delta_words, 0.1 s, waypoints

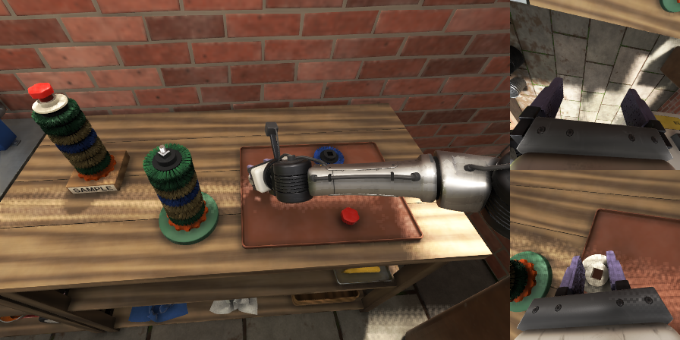R 14 490 412, -34 64 69, 90 0 45, 36. L -409 234 67, 0 100 0, 100 0 6, 94. Camera 580, 0 77 64, 100 0 0

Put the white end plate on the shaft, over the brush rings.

R left 27 up 68 near 8 cw 9 close 36 L right 0
